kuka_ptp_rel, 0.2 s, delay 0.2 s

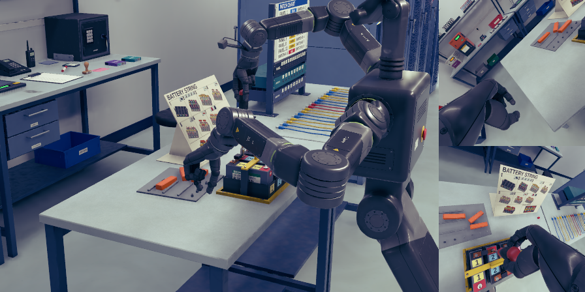R joints 132 27 -124 90 108 -81 97, 496 -160 308, -21 23 -95, 67 -68 -31, 26, tips 15 27 124, 24 68 125, 6 69 125, -11 43 56, -22 42 51. L joints 134 96 -127 128 76 -65 26, 367 371 201, 0 0 -100, -99 17 0, 6, tips 16 -32 124, 16 -62 126, 6 -43 74, -10 -40 66, -22 -39 59. Torso joints 373. Base. Camera -307 1658 792, 42 -85 -31, -90 -44 0

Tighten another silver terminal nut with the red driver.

R: PTP_REL {A1 0.13, A2 -3.16, A3 -2.61, A4 -4.29, A5 7.52, A6 -4.26, A7 20.55}
R: GRIP(11.7)
L: PTP_REL {A1 0.13, A2 -0.06, A3 0.16, A4 0.05, A5 0.15, A6 -0.23, A7 0.06}
L: GRIP(6.2)
SET_torso({t1 -1.2})
